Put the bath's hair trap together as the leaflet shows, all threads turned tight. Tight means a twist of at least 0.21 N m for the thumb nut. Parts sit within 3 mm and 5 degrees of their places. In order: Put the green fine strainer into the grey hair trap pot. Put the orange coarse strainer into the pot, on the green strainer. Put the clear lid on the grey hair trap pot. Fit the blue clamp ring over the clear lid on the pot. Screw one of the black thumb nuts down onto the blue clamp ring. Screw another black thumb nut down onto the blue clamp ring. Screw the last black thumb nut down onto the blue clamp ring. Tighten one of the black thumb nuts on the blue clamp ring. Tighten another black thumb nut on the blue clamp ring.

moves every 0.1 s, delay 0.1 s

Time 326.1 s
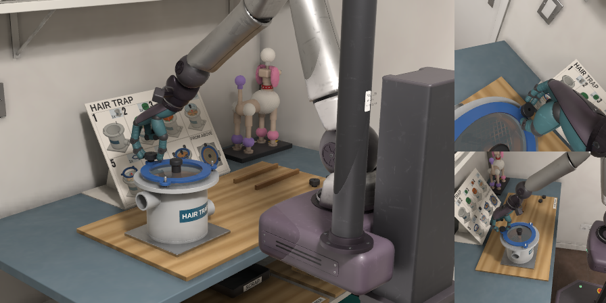C517 R454621645501600500409501542035t515522624i523571625m506572626r490540566l478539560e534514592

hold
hold
hold
Rt500505500i500495500m500494500
hold
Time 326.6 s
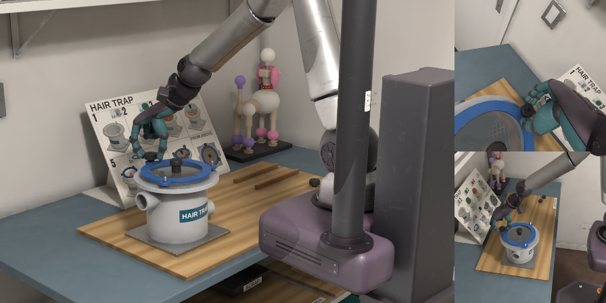C517 R454620644500600500408500540035t515522624i523571625m506572626r490540566l478539560e535514593

Ri500495500m500494500
Rt500501500i500500499m500499500
Rt500505499i500499500m500498499r500501499l501500499
Rt500510498i500497499m500497498r500500497l501500497
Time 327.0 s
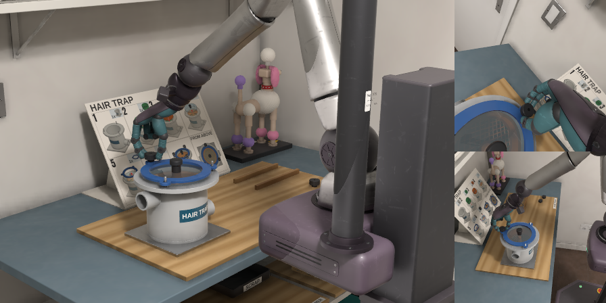C517 R454620644500600500409500540026t515525624i523567625m506566625r490540566l479539559e535514593

R501500500500503500500t501510497r500500497
R501500500500514500500t501511497i499496499m500497498r500500497l501500497
R500500500500525500500t501512497i499496499m500496499r500500497l501501497e479498470
R500500500500534500500r500500497e470499458
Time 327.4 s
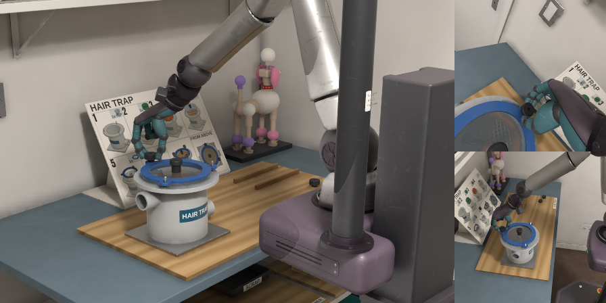C517 R454621644501600499413501550023t515527624i523565625m506564624r490540562l479539556e532514589

R500500500500538500500t501513497i499494499m500495499r500500497l500500498
R500500500500540500500t502513497r500501497l500500498e460506447
R501500500500541500500i500495499l500500498
R501500501501543500500r500501498l500501498e458516448
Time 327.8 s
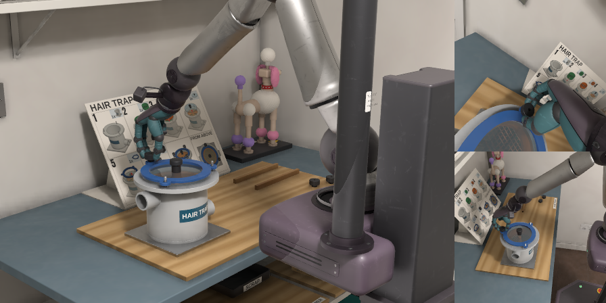C517 R454621644500600498441502581022t514527624i523564625m506564624r490541558l479540553e521515574

R501500501501551500500
R501499501501560499500
R501499500502569499500t503514497i499496499r500501499l500501499
R501499500502573499500
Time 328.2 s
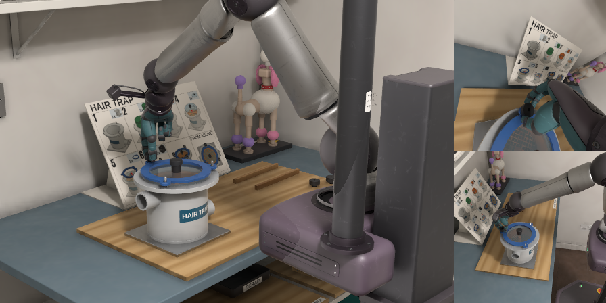C517 R454621644500600498497502600022t514527624i524564625m507564624r490541557l479541551e505524558

R501499500502575499500
R501499500501575499500t504514497r499501499l500501500
R501500500500575499500
R502500500500575499500
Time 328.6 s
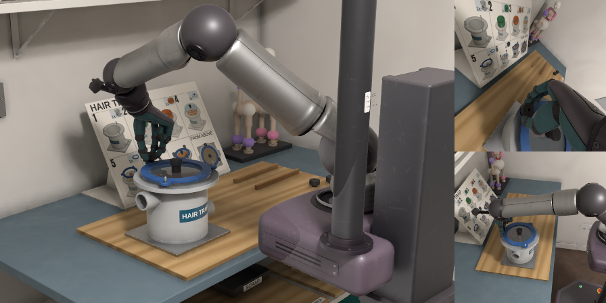C517 R454621644499600499571501571022t514527624i524564625m507564625r490542556l478542551e488541556

R502500500500575499500
R502500500500574499500
R502500500499557499500
R502499500499535499500
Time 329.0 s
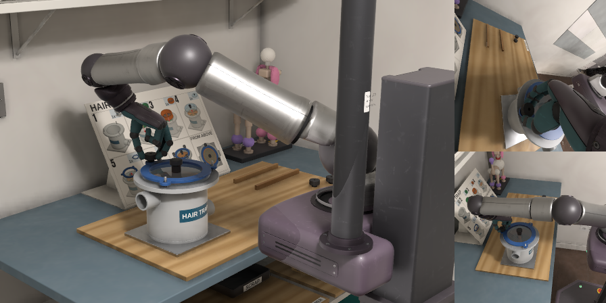C517 R454621644499600500600501500022t514528624i524565625m507565625r490542556l478542551e480555573

hold
hold
hold
R503500500
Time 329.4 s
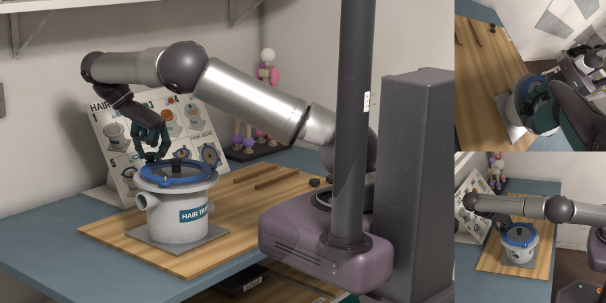C517 R454621644500600500599500487022t515528624i524565625m507565625r490542556l478542551e480556576

hold
hold
R502493500500498500500t502508498i499496499m500497499
R503486501500495500500t500501500i500499500m500499500
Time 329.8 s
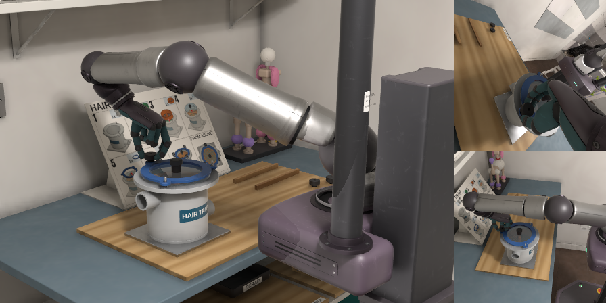C517 R454621644500600500599500487022t515527624i524565625m507564625r490542556l478542551e480556576

R505477502500485500500t500498500i500502500m500502500
R508470504500473501500t500497500i500504500m500504500
R515474508500458501500t500493500i500508500m500509500r500499501l500499501
R522482513500446500500t500492500i500508500m500509500r500497503l500500503
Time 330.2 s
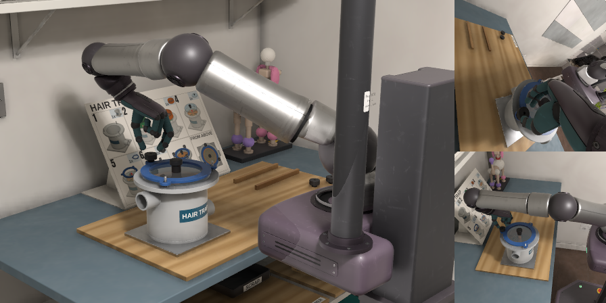C517 R456613645499600499599501511031t515524625i524569625m507569625r490542556l478542551e483549571

R530490518501439500500r500498506l500499504
R535495521501435500500t500498500l501498506e539451463
R537498522501434500500e548448474
R538499522501434500500r500500502l500500502
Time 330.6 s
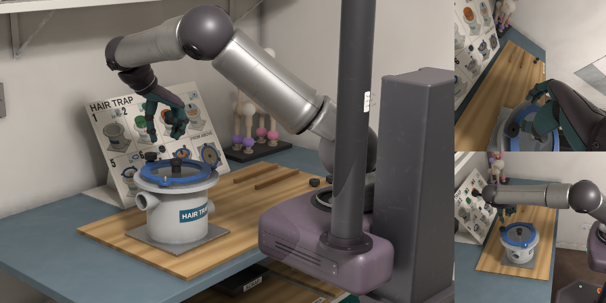C517 R465610652499600499570502571042t515518625i524575625m507575625r490540562l478540557e494534559

R538500522501434500500r500500502l500500502
R537501522501435500500
R534501520501442500500r500500502
R530501517501449501500r500500502
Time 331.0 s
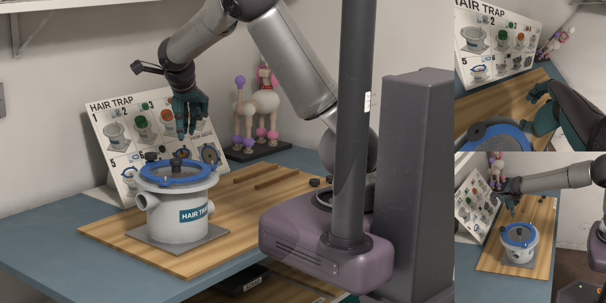C517 R476611659500600498507502600042t515518625i524575625m507575625r490540564l478540559e515517563

R526500515501456501500l501499501e558475536
R527501515501462501500e550483535
R529503518502467501500e543489534
R533506520502471501500e538494534
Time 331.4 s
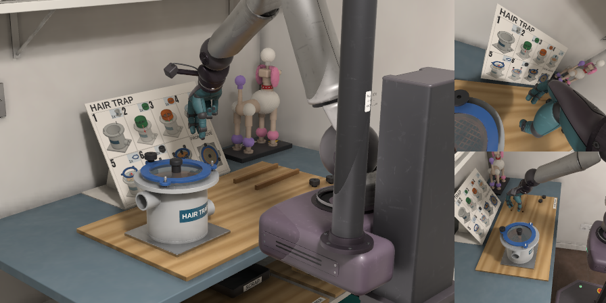C517 R484612664500600498463502593042t515518625i524575625m507575625r490540566l479539560e532511575

R539511524501477501500e532498536
R546517529501483501500
R553523533501488501500
R557527535501492500500
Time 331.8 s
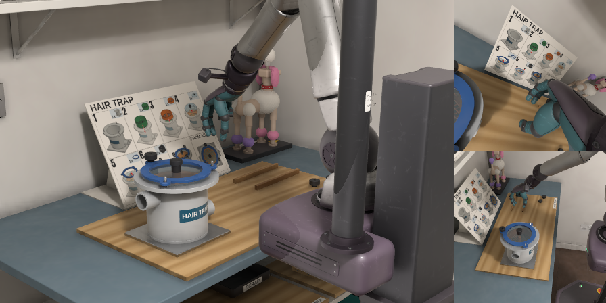C517 R497617672500600499444501583042t515518625i524575625m507575625r490540566l479539560e541511587

R559529536501493500500
R559529537500494500500
R559530537500494500500
R559530537500494500500
